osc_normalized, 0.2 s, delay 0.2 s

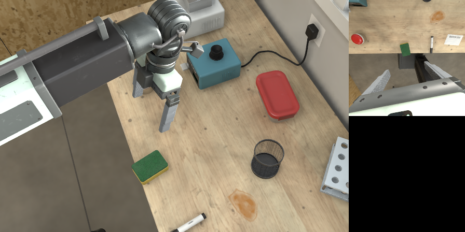R 162 -569 306, -7 29 -95, -97 -24 0, 110. Camera -337 -502 1077, 51 -12 -85, -35 -94 -7

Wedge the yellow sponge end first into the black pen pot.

[0.000, -0.001, -0.124, 0.000, 0.000, 0.000, -1.00]
